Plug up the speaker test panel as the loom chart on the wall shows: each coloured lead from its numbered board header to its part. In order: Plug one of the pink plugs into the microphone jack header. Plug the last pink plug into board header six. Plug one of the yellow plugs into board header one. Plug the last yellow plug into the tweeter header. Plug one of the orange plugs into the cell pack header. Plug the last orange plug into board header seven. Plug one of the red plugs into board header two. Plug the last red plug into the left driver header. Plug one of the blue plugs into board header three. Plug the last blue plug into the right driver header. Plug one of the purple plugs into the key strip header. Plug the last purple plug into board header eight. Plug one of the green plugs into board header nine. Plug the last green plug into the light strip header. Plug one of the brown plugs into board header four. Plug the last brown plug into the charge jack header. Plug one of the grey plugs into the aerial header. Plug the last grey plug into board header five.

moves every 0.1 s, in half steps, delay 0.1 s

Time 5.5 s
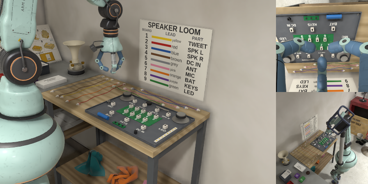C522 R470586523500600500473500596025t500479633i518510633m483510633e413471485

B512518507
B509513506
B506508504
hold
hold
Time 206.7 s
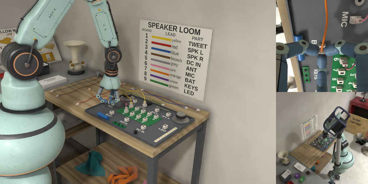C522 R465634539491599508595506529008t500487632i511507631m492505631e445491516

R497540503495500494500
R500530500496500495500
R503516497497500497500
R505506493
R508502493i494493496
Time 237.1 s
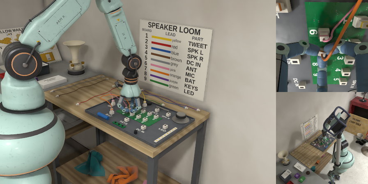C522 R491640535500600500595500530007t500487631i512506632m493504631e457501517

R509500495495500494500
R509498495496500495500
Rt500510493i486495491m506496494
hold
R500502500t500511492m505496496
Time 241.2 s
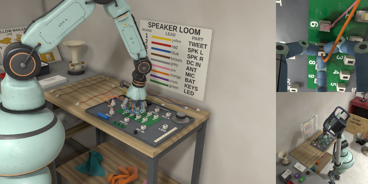C522 R494641533484598507591512539007t500487631i514504632m494503629e464505513

hold
hold
R500504500t500507495i491494494m504498498
R501502502503500500500t500500499i499500500m501500500
Rt500498500i502501500m498501500
R500502500500500500500t500496500i503502500m496503500
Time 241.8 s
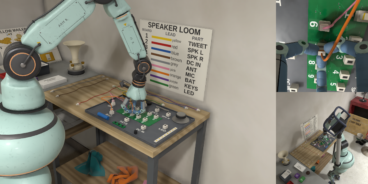C522 R494641533484598508591511539009t500485631i515505632m494503629e464505512

R500498500t500493500i505504500m491506501
R500492500t500493501i504505500m488507503
R500484500t500497501i502504500m491506503
R499474498t500500501i500502500m496503502
R499462498500504500500
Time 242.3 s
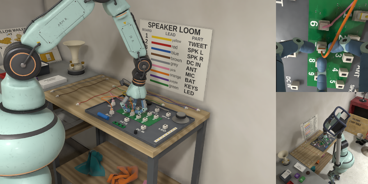C522 R494638533484598508591511539026t500479632i519510632m482510632e462503512

R496448501499510498500i499500500m500500501
R479428510497526497500
R457418521496544495500
R427430535495558494500
R402454546493564495500
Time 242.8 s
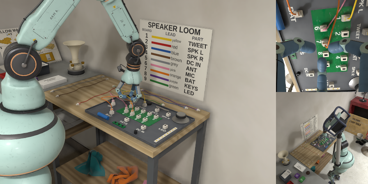C522 R485620537491599509599508508025t500479633i518510632m482511632e445488509

R391476552492564497500
R387488556492566497500
R384494556492566497500
R387496553492564499500
R386502554491566502500
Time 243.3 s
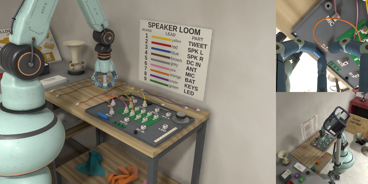C522 R455616551500600503586502450025t500479633i518510632m482511632e426480514

R387514553491568502500
R397538549491566502500
R410562543491564505500
R431582533492558507500
R457588521495548504500
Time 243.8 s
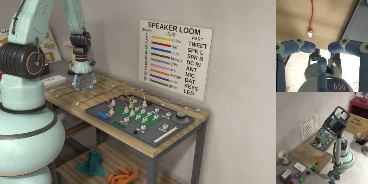C522 R429628563498600495543496410025t500479633i518510632m482510632e420487531

R475576511498532504500
R488550505500514503500
R496526501
hold
hold
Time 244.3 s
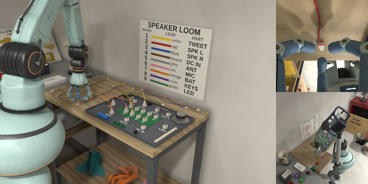C522 R425640565495600494529495404025t500479633i518510632m482510632e422496541

hold
R500506500500492500500
R498516501501480502500
R498522501501478502500
R500524500
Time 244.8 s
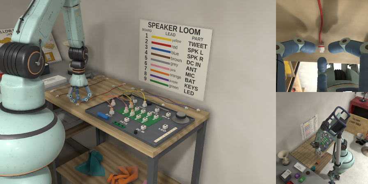C522 R425643565495600494540496408025t500479633i518510632m482510632e423498543

R499518498
R499510498
R500504500
R500504500
R500504500
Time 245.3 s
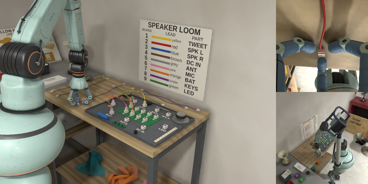C522 R425646565495600494541496409025t500479633i518510632m482510632e423500545

hold
R500504500
hold
hold
Rm499500502
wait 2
Rt500505500i496498500m503498501
hold
Rt500505500i496498500m503498501
Rt500504500i496498500m503498501
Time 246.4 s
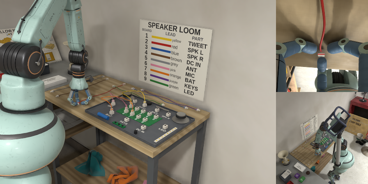C522 R425646564495600494541496409018t500483633i515508632m485509632e423500545

Rt500501500i496498500m503498501
Rt500499500i496498500
Ri496498500m504498501
Ri501500500
hold
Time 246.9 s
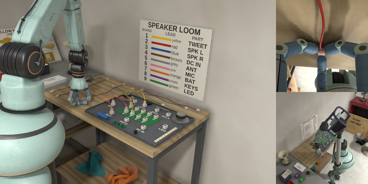C522 R425646564495600494541496409014t500483633i511506633m486508632e423500545

Ri501501499m504498500
Rm504498501
Rt500501499i499500499m499500500
Rt500505497i494496496m503498498
Rt500509494i489493492m507496494
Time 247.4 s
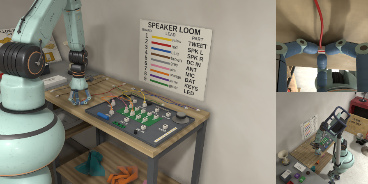C522 R425646565495600494541496409012t500484633i512507632m490506631e423500545

Rt500511493i486492490m511494492
R500500500m509495494
Rt500506497i492494494m505497498
Rt500505497i492494494
hold
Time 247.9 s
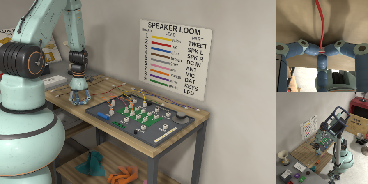C522 R425646565495600494541496409008t500486631i510507632m492505629e423500545

hold
R500486500
R500468500500498500500
R501450504500496500500
R504434510500494500500
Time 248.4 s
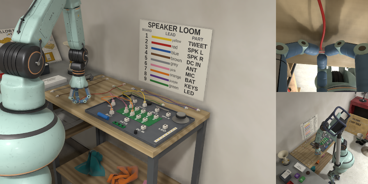C522 R425641565495600494541496409008t500486632i510507632m492505630e422495541

R510418521502480499500
R515406529502464499500i491493492m506497496
R518400540502454499500t500507496i489492491m507496495
R522396547502450499500t500508495i488492490m508496494
R526396554502446499500i487491489m509495494
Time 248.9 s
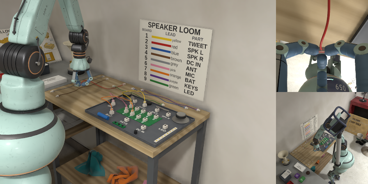C522 R428617572498600495566498425008t500486632i510507632m492505630e416483526

R527400559500446500500
R529406564500446500500
R532414570503446500500
R536418578503444500500
R540424582503446500500
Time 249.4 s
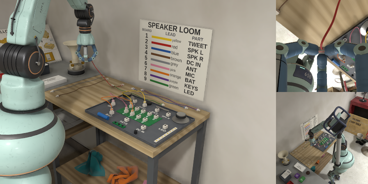C522 R436591590500600497594499467008t500486632i510506632m492505630e415481523

R541430587503446500500
R542436591503446500500
R542442591501448502500
R542440591501450502500
R537440579503466500500
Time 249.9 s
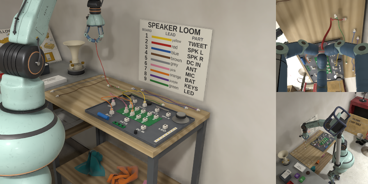C522 R447572614500600499599500517008t500486632i510506632m492505630e420491536

R532440567503482500500
R524442548
R513448531
R506460513500500500500
R501472502
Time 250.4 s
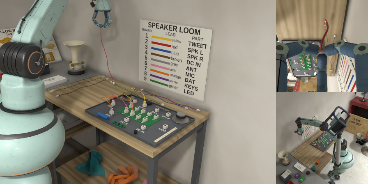C522 R453555627500600500596500529008t500486632i510506632m492505630e424502547

R497486481t500507496i489492490m506497496
R490496461t500505498i491493492m504498498
R488498450t500505497
R488500450t500506496i489492490m506498496
R489500451t500508495i488492489m507497495
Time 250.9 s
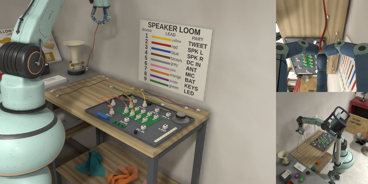C522 R451553619500600500596500530008t500486632i510506632m492504630e421492536

R488500450t500507496i489492490m506498496
R488498450i488491489m507497496
R488498450i489492490m505498497
R489500451t500505497i490493491m504499498
R489500451
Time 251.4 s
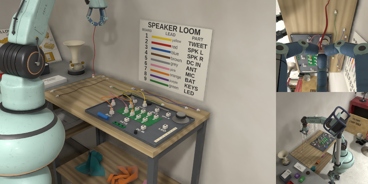C522 R448553605500600500596500530008t500486632i510506632m492505630e417482523

R490498461
R492498472
R497500487
hold
hold
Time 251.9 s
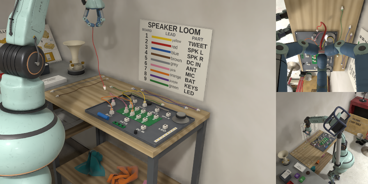C522 R446553597500600500596500529008t500486632i510507632m492505630e415479517

hold
hold
hold
hold
hold
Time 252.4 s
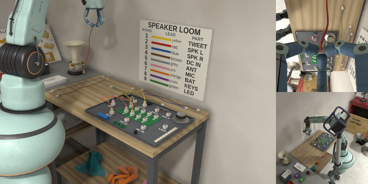C522 R446553597500600500596500529008t500486632i510507632m492505630e415479517

hold
hold
hold
hold
hold
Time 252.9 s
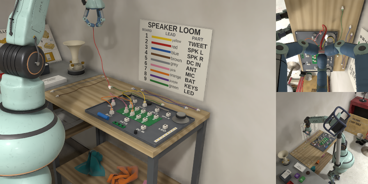C522 R446553597500600500596500529008t500486632i510507632m492505630e415479517

hold
hold
Rt500505498i490492491
hold
hold
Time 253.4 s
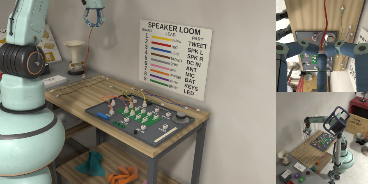C522 R446553597500600500596500529008t500486632i510506632m492505630e415479517

hold
hold
hold
hold
hold
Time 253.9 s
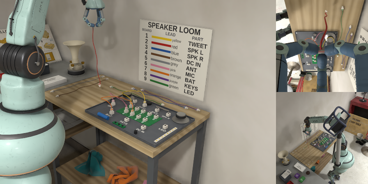C522 R446553597500600500596500529008t500486632i510506632m492505630e415479517

hold
Rt500505497i490491490
hold
hold
hold
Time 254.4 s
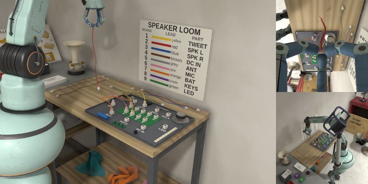C522 R446553597500600500596500529008t500486632i510506632m492505630e415479517

hold
hold
hold
hold
hold
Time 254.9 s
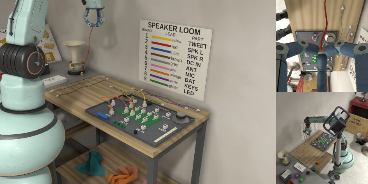C522 R446553597500600500596500529008t500486632i510506632m492505630e415479517

hold
hold
hold
hold
hold
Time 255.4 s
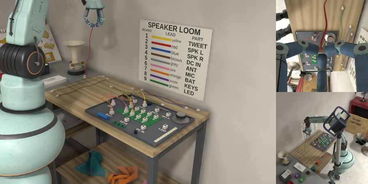C522 R446553597500600500596500529008t500486632i510506632m492505630e415479517

hold
hold
hold
hold
R503514497
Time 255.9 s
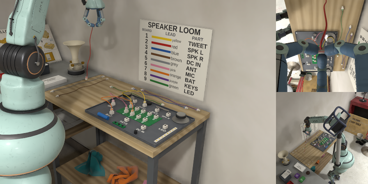C522 R446553597500600500596500529008t500486632i510506632m492505630e415479517

R506530495
R514544485
R526554475
R542554460
R553548448i489490488
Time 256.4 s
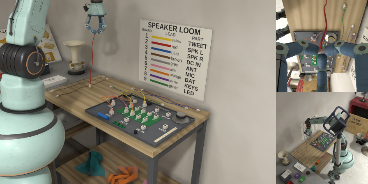C522 R451564593500600500596500529008t500486632i510506632m492505630e417479516

R561544442i490491489m504500499
R562542441t500506497i489490488m505499498
R562544441t500507496i488489486m506498496
R561548442t500508495i486489485m507497495
R558554445503500500500
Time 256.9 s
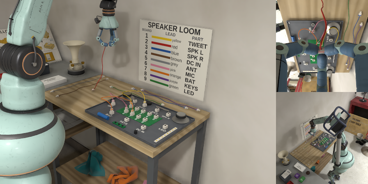C522 R468576577499600500596501529008t500486632i511506632m492504630e423479513

R553558448504500502500t500508496
R552564450503500503500
R550568454504500505500
R547574457505500506500
R543574458505500506500t500507496i487490486m506498497
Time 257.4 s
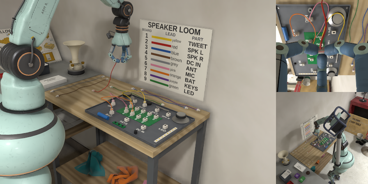C522 R482594564495600504595503529007t500486632i511506632m492504630e434483513

R541580459507500505500t500506497i489490488m504499498
R538580464507500505500t500507496i487490486m506498497
R535582467505500506500t500508496i486489485m507498496
R532578470505500506500
R526568475505500503500
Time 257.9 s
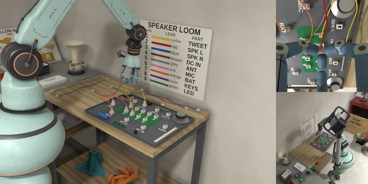C522 R492616554489599509595508530007t500486632i511506632m492504630e450494515

R521556479504500502500t500506497i488490487m505499498
R515540484t500505497i489491488m504500498
R509526492t500505498i490491489m503500499
R505514496i489491489
hold
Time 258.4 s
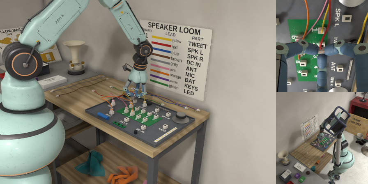C522 R497628550487598512595509530008t500486632i511506632m492505630e456500516

hold
hold
R497516503
R493536504
R493546504501500502500
